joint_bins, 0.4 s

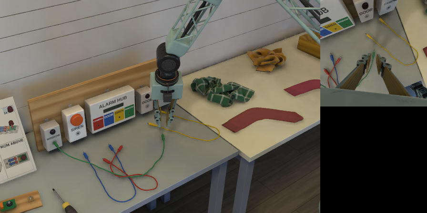R joints 58 46 106 -26 24 86, 403 -702 104, -10 -18 -98, -86 50 -1, 23. Torso joints 203. Camera 1257 413 1127, -50 -66 -56, -80 59 1

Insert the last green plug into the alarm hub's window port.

128 130 128 126 126 130 33 128
